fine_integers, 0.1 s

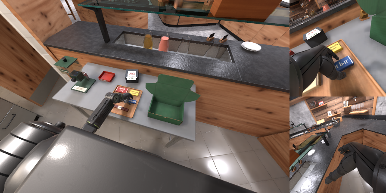R 479 -376 1445, 82 8 -57, 3 -99 -10, 81, tips 13 -10 103, 18 89 104, 3 90 105, -11 90 102, -24 88 86. L 483 254 823, 2 -34 -94, -100 -5 0, 29, tips 13 -11 105, 13 -68 105, 5 -37 63, -8 -33 55, -17 -33 50. Base. Head 17 56. Camera 120 21 1502, 53 17 -83, 30 -95 0
47890,-37559,144481,-26891,324,-14056,8060,1252,-1038,10328,1776,8900,10427,330,8963,10528,-1056,8991,10218,-2364,8786,8575,48298,25409,82284,20805,-19869,3736,2884,1262,-1076,10458,1309,-6760,10539,532,-3681,6279,-837,-3340,5523,-1748,-3284,4985,0,0,0,3048,9742

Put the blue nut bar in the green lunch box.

47824,-37550,144505,-26889,322,-14056,8060,1252,-1034,10330,1776,8898,10428,330,8961,10529,-1056,8989,10218,-2364,8784,8576,48366,25266,81326,20829,-19881,3740,2898,1273,-1046,10460,1311,-6777,10540,533,-3682,6288,-842,-3342,5493,-1715,-3285,5006,4,-5,-1,3043,9740
